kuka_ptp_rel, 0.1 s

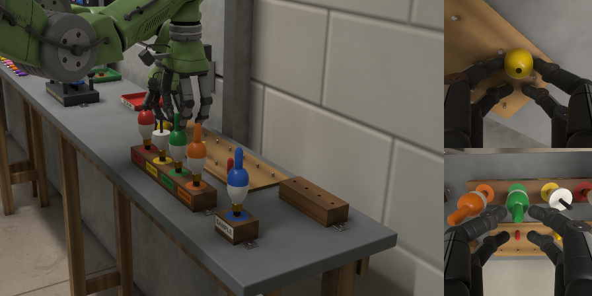R joints -22 -19 68 60 125 141 58, 450 -46 141, 0 0 -100, 0 100 0, 24, tips 18 -20 147, 18 20 147, -18 19 146, -18 -19 147. L joints 7 13 36 39 146 106 87, 568 262 15, 0 1 -100, -61 79 1, 32, tips 19 24 146, 18 -24 146, -18 -13 145, -18 13 145. Torso joints 848. Base. Camera -74 -1001 500, 50 79 -36, 85 -53 2

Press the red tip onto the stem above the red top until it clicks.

R: PTP_REL {A1 0.32, A2 1.54, A3 -1.35, A4 -0.65, A5 0.67, A6 -0.90, A7 0.35}
R: GRIP(25.2)
L: PTP_REL {A1 -0.02, A2 -0.62, A3 1.22, A4 0.45, A5 -0.71, A6 1.46, A7 -0.69}
L: GRIP(17.2)
